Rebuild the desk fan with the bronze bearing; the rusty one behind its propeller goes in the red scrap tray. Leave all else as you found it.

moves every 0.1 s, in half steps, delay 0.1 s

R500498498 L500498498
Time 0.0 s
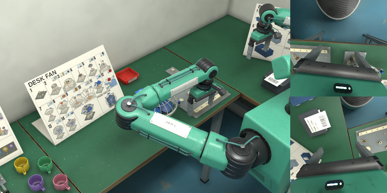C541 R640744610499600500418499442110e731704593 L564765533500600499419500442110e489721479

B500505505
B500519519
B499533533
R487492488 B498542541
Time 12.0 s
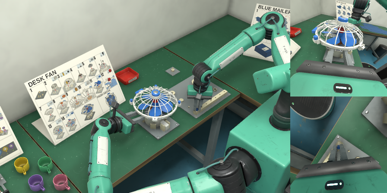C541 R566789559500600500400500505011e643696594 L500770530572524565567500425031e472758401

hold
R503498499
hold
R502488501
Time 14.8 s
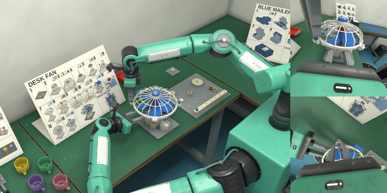C541 R488760546500600500505500600023e581693552 L500770530572524565567500425031e472758401

hold
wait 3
R504506500500500500496
R504512500
R504514502
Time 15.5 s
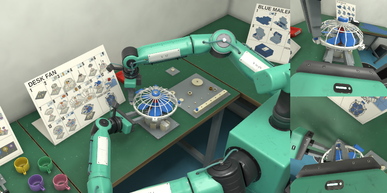C541 R488761546500600500505500600019e581693552 L500770530572524565567500426031e472758401

R504512502
R503506499
R503500499
hold
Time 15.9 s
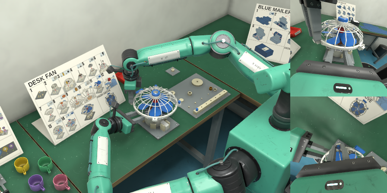C541 R488763546499600500505500600019e581694553 L500770530572524565567500425031e472758401

R504498500499500502482
hold
hold
hold
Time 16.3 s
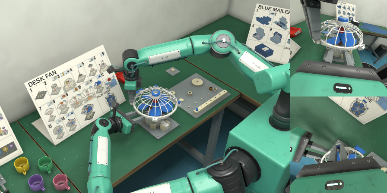C541 R488763546499600500505500600010e581694553 L500770530572525565567500425031e472758401

hold
R503486499
R504474500
R504462500
R504452500
R514442503
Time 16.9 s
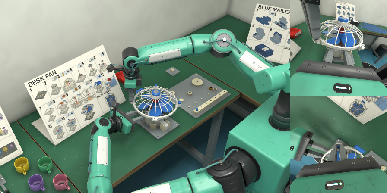C541 R488760546499600500505500600010e582693553 L500770530572524565567501425031e472758401

R528438505
R556440512
R579448517501500498500
R595460521
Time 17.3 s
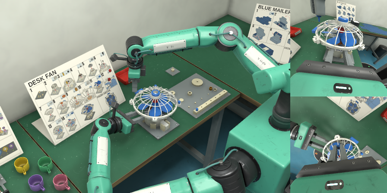C541 R494747547499600500505500600010e588684555 L499770530572524565567500426031e472758401

R601474522e583454545
R603492522e584462543
R605506523e583474545
R602522524e580486543
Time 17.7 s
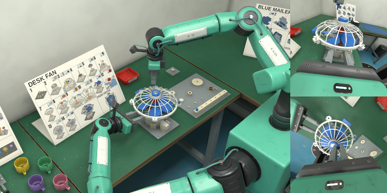C541 R515742552499600500505500600010e607673565 L499770530572524565567500426031e472758401

R599532523
R596540519
R593544520
R591550520
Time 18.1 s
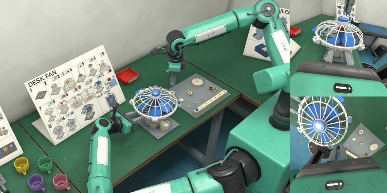C541 R536748557499600500505500600010e626671574 L499770530572524565567500426031e472758401

R586556517
R580564515e550516527
R578568516e549532535
R573570517e550554546
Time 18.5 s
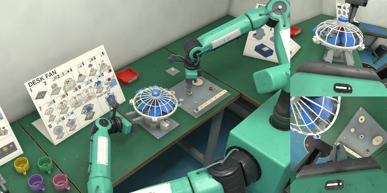C541 R555761561499600500505500600010e640673581 L499770530572524565567500426031e472758401

R571570516e553570551
R558566513e540562540
R542560508e524554531
R523544503e510546523
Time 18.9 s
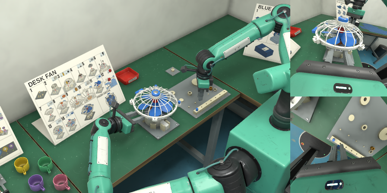C541 R570777564499600500505500600010e651686591 L500770530572524565567500425031e472758401

R509528499e500532515
R503512499e497518507
R502502501
hold
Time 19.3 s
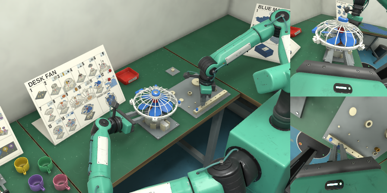C541 R573784565500600500505500600010e653693594 L500770530572524565567500425031e472758401

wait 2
R500500500
R500502500
R502506501
R502508501
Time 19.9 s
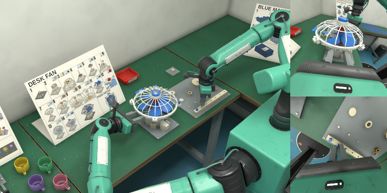C541 R572785565500600500505500600010e653693594 L500770530572524565567500425031e472758401

R502510501
R501510498
R501510498
R503510499
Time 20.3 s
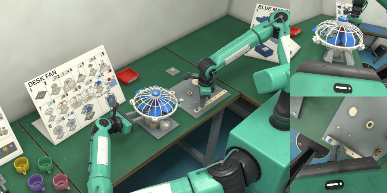C541 R572787565500600500505500600010e652694595 L500770530572524565567500425031e472758401

R502508501
hold
hold
hold
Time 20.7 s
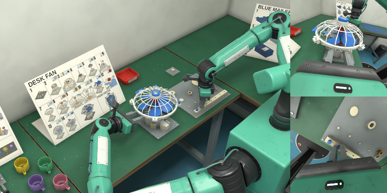C541 R572789565500600500505500600010e651695595 L500770530572524565567500425031e472758401

R503498499500500500512
hold
hold
hold
R500488500502502501500
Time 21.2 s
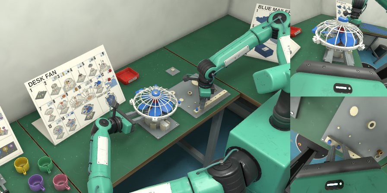C541 R572789565500600500505500600022e651695595 L500770530572524565567500425031e472758401

R497470501502504501500
R482450501500516500500
R455436504500538500500
R432428507500556500500e450458475
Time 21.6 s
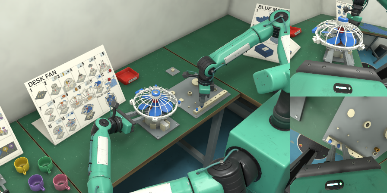C541 R570783565500600500511500599022e652693594 L500770530572525565567500425031e472758401

R421428509500564500500e438458471
R416430509499568502500e436462467
R415432509499570502500
R415436509500570500500
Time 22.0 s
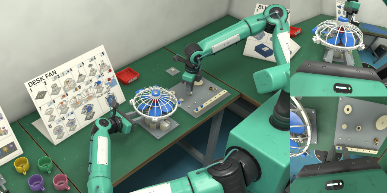C541 R553767567500600500555500583022e640683588 L500770530572524565567500425031e472758401

R412446510500572500500
R409462511502574501500
R409480511502574501500
R415496509499572502500
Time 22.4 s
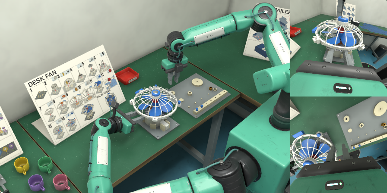C541 R533755570500600500591500542022e624678579 L500770530572524565567500425031e472758401

R427510509499562502500
R452520506502542501500
R480528503502520501500
R497522501501506503500e486510497
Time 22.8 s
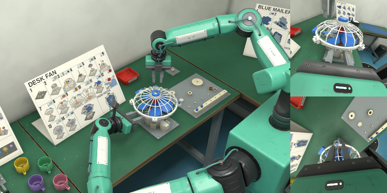C541 R517757571500600500600500497022e608681572 L499770530572524565567500425031e472758401

R502510501e493504497
hold
hold
hold
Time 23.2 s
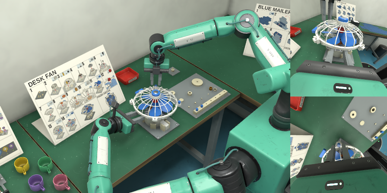C541 R516760571499600500600501495022e607682572 L500770530572524565567500426031e472758401

hold
R504506500500500500496
R504512500
R504514502
R502510501
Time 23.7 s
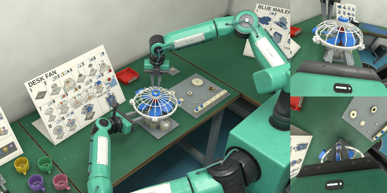C541 R516762572499600500600501495018e607682572 L500770530572524565567500426031e472758401

R503506499
hold
hold
R504498502500500500482
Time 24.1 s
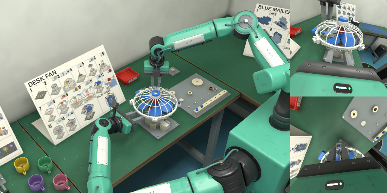C541 R516764571499600500600501495018e606683572 L499770530572524565567500425031e472758401

hold
R503498499
hold
R503496499
R503486499
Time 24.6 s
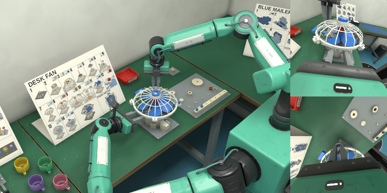C541 R516764572499600500600501495010e606683572 L499770530572524565567500426031e472758401

R503474499
R502462501
R507454503
R528442505
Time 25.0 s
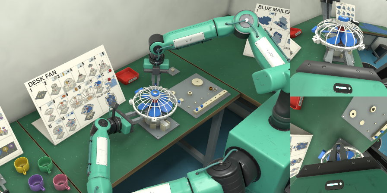C541 R516759571500600500600500495010e607682572 L499770529573524565566501425031e472758401

R553450502
R579482497
R598506499
R601520500e581494535
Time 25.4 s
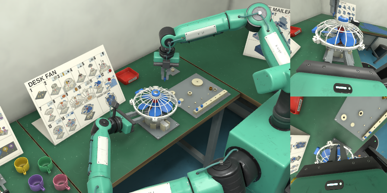C541 R529752571499600501600501495010e618675574 L500770530572525565567500426031e472758401

R598532499e576514542
R593544499e569518539
R592552501e568528540
R591552498e570540541
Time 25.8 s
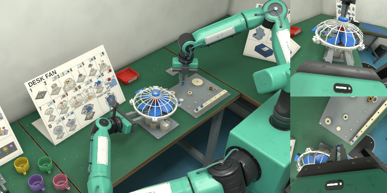C541 R550760571499600500600501495010e636675582 L499770530572525564567500425031e472758401

R591554498e572552542
R591554500e572554540
R587554499e570556535
R574554498e557560530
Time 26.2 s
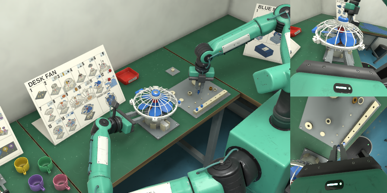C541 R570773571499600500600501495010e653685591 L500770530572525564567499425031e472758401

R555552498e539548522
R530540499e514532512
R511526500e500528511
R503514499e496526509
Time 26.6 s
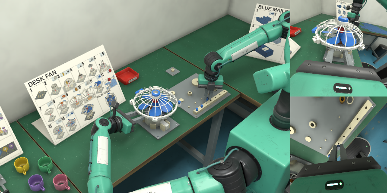C541 R579783571499600500600501495010e663695595 L500770530572525564567500425031e472758401

Re497520507
hold
hold
hold
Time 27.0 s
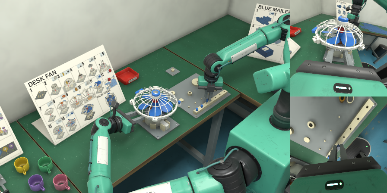C541 R579785571500600500600500495010e663699597 L500770530572525564567500425031e472757401

R500500500
R501502498
R502506496
R501508498
R503508499
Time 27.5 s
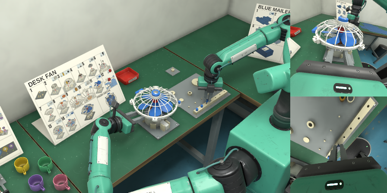C541 R579786571500600500600500495010e663699597 L500770530572525564567500425031e472757401

R503510499
R503510499
R501510498
R501506498
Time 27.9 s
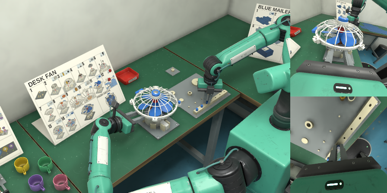C541 R579788571500600500600500495010e662700597 L500770530572525564567500425031e472758401

R502502501
hold
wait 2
R503498499500500500512
hold
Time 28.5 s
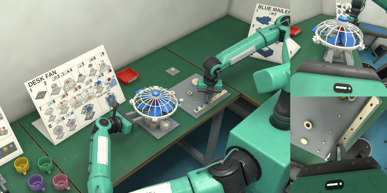C541 R579789571500600500600500495010e662701598 L500770530572525564567500425031e472758401

hold
hold
R501490498
R501476498500498500500
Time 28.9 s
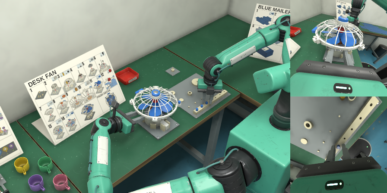C541 R579789571500600500600500495022e662701598 L500770530572525564567500425031e472758401

R489458491500484500500
R470444477500462500500
R452440463500442500500
R441440454500428500500
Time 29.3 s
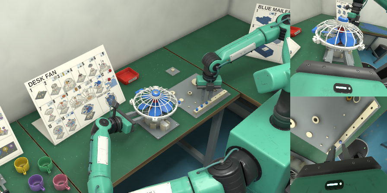C541 R576781569500600500600500509022e660698597 L500770530572525564567500425031e472757401

R437442453500422500500e429476484
R435442452500420500500e430476482
R436442450499420502500
R436442450499420502500
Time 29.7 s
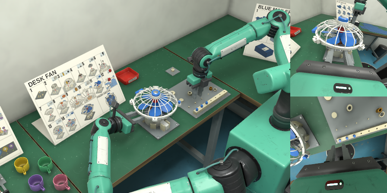C541 R562768558500600500578500562022e646692593 L500770530572525564567499425031e472758402

R439448454500422500500
R441456454500426500500
R449476460499436502500
R463500470499452502500
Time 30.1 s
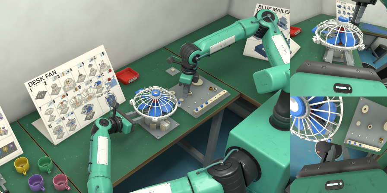C541 R548756548500600500530500595022e630691589 L500770530572525564567500425031e472758402

R479518483500470500500
R492524493e484510498
R500520500499498502500
R504508502
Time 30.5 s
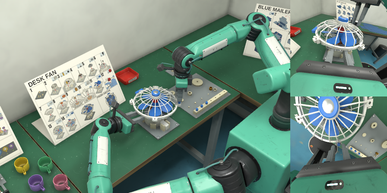C541 R541759543500600500505500600022e623693587 L499770530572525564567499425031e472758402

R504502500
hold
hold
hold
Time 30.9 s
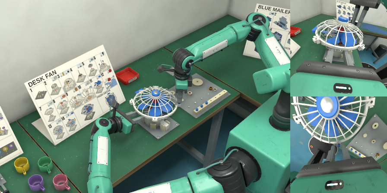C541 R541760543500600500505500600022e623694588 L500770530572525565567500426031e472758401

R504506500500500500496
R504514500
R504516500
R504512500
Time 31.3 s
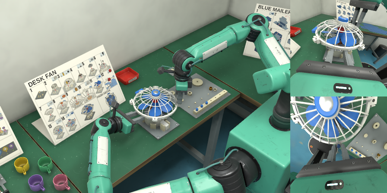C541 R542763543500600500505500600018e623694588 L500770530572525565567500425031e472758401

R504506502
R502500501500500500482
hold
R503498499
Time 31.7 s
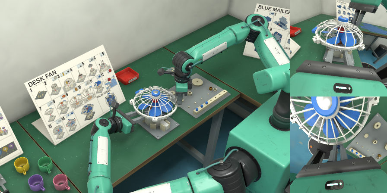C541 R542764544500600500505500600011e622695588 L499770530572525565567499425031e472758401

hold
R503496499
R502486501
R503476499
R503464499
R506456500 L506496500503500503513
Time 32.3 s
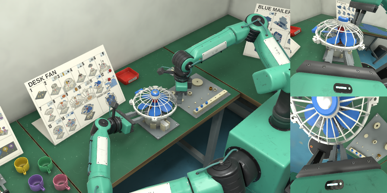C541 R541763543500600500505500600010e622695588 L499770530573524564567498425031e472758401

R513448505 L506498500
R519454512 L504498502501500503500
R531480524
R550508537e554506522
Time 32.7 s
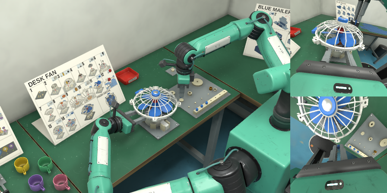C541 R544753545500600500505500600010e626691588 L500770530572524564567500425044e472758402

R567530549
R573542553 L502496496
R575548554 L492494488
R573548553 L480490481
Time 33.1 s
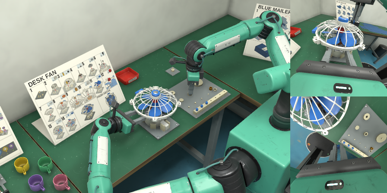C541 R556758554500600500505500600010e641695594 L499770530572525565567500425044e472758401

R573548553e581534520 L477486478
R574548552e583530514 L479480478
R574548552 L480456481499500502500
R570550550 L486434486497500503500e493464497
